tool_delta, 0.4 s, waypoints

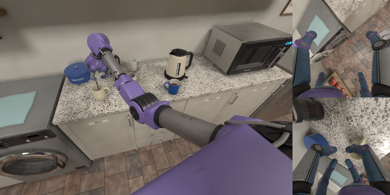R -326 498 688, -35 89 28, -25 20 -95, 46, tips 0 -32 179, 33 0 179, 0 33 179, -33 0 179. L -568 270 123, -20 90 38, 95 7 32, 195, tips 0 110 179, 110 0 179, 0 -110 179, -110 0 179. Camera 670, 0 72 69, 100 0 0

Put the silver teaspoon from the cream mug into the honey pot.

R497513498493504498501t500500500i500500500m500500500r500500500 L500500500500500500500
